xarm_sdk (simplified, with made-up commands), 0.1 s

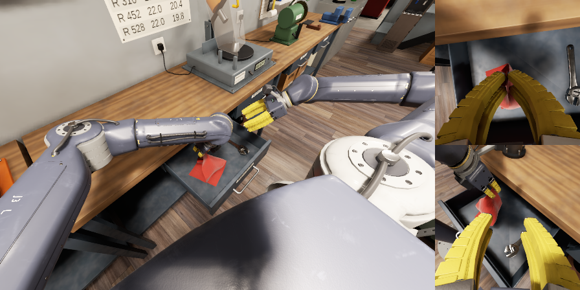R 402 -426 1014, 45 66 -60, 81 -58 -3, 54. L 462 -236 894, 42 8 -90, 19 -98 0, 3. Camera 80 -44 1477, 49 -36 -79, -59 -81 0
right.set_servo_cartesian([402.2, -426.4, 1013.9, -177.2, -52.9, 52.0])
right.set_gripper_position(418)
left.set_servo_cartesian([462.1, -236.1, 894.2, 179.7, -25.3, 10.9])
left.set_gripper_position(21)

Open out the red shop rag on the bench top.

right.set_servo_cartesian([395.7, -420.3, 1021.7, -177.3, -54.6, 55.2])
right.set_gripper_position(412)
left.set_servo_cartesian([455.2, -236.1, 938.4, 180.1, -25.3, -1.6])
left.set_gripper_position(47)
